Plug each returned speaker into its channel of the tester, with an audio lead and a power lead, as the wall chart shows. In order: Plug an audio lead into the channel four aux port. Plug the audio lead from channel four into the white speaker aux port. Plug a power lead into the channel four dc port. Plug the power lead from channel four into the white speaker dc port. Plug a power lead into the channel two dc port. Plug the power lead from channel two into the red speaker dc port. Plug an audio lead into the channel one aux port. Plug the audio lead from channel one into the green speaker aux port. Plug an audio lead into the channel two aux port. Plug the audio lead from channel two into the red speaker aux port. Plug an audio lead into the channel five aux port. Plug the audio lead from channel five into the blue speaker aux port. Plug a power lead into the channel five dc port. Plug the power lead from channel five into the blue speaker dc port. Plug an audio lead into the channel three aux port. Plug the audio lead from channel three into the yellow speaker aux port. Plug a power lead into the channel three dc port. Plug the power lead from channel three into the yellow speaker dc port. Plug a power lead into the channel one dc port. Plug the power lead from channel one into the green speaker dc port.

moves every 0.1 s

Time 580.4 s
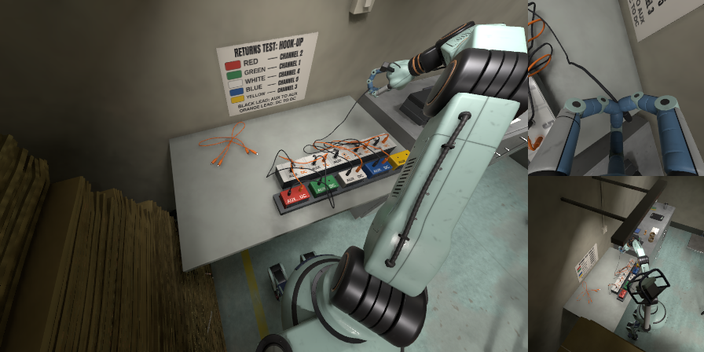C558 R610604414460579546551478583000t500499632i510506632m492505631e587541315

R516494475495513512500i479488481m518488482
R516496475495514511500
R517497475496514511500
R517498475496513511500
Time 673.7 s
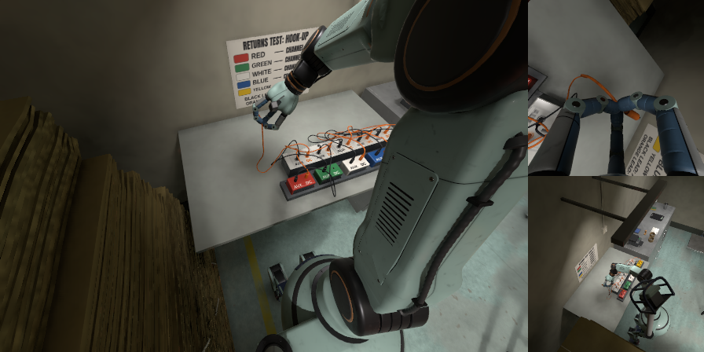C558 R501601364443582497457473586000t500498632i509505632m493505632e545513287

R524499496493516504500t500510492i487493489
R524500496493516505500t500511491i485491488m514490488
R523500496492516505500m513491488
R523500496492516505500i485492488m513491489
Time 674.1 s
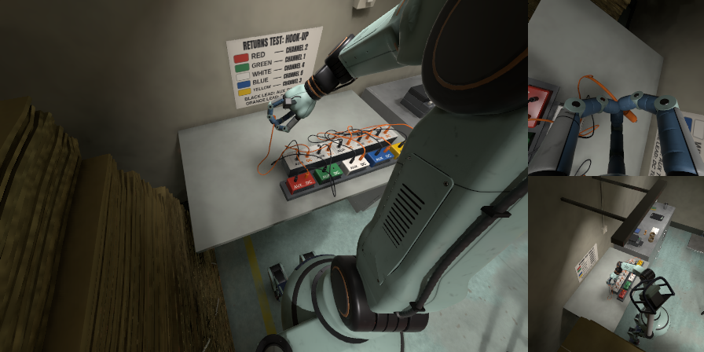C558 R512601362437577504484483597000t500498633i510505633m493505632e548512284

R523501496493516505500m513491488
R523501496493516505500i484491487m514490488
R523500496493516505500t500512490i484491486m514490487
R522501496493516505500i483491486m515490487
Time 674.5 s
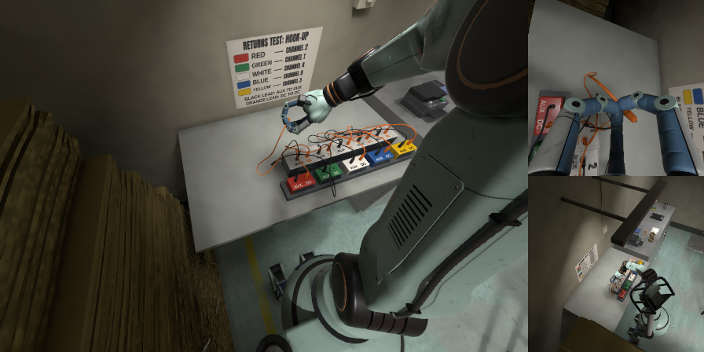C558 R521601361433573510506492599000t500498633i510505633m493505632e551511281

R522502496493516506500t500513489i483491485m515489486
R522501496493516506500i482490484m516489485
R522501496493516506500
R522502496494516506500t500514488i481490483m517489484
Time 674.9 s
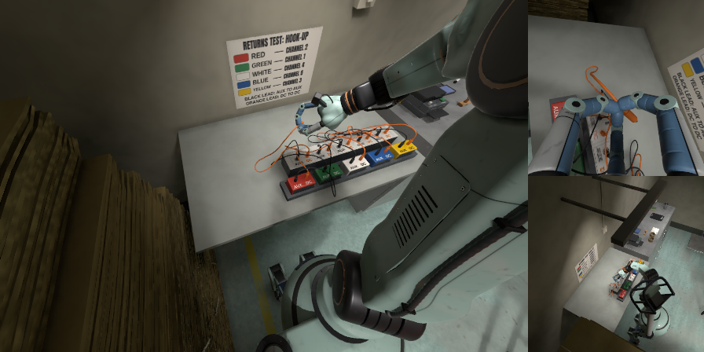C558 R532601359430568521533505594000t500498633i510505633m493506632e553510279

R522502496494516506500m517488484
R522502496494516506500i480489482m518488483
R522503496494516507500t500516485i478488479m520487480
R521503496494516507500t500518483i476487476m522486477
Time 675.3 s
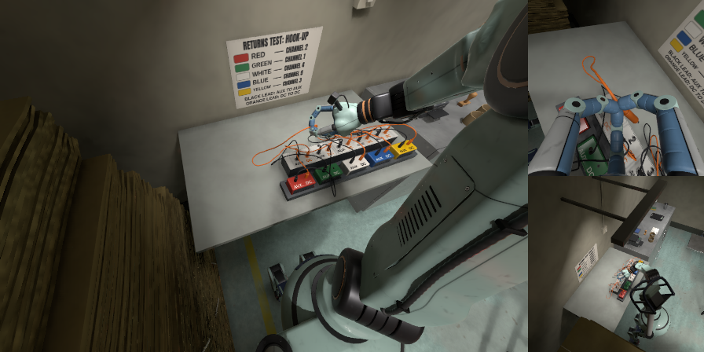C558 R541602358430563532554517583000t500498633i511505633m494506632e554509277

R521503496494516507500i475487475m522485476
R521502496494516507500t500519481i474486473m523485474
R521503496495516508500t500520481
R519503496495514507500i474486472m524484473
